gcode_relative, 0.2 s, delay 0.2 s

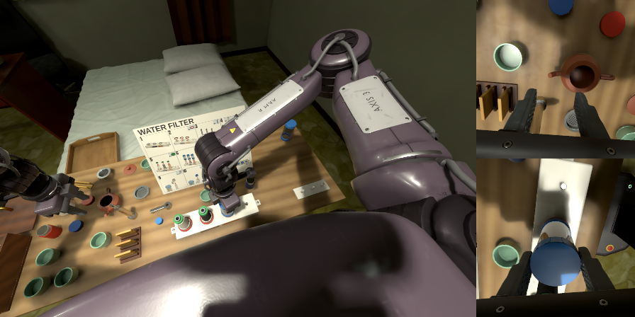R 310 -39 919, 0 0 -100, -97 -24 0, 53. L 447 422 931, 0 0 -100, 100 0 0, 44. Base. Camera 122 -19 1484, 51 -17 -84, -31 -95 0

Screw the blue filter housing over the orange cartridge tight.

T1 G91 G1 X0.3 Y0.0 Z0.2 A-0.1 B-0.1 C-16.6 S47.8
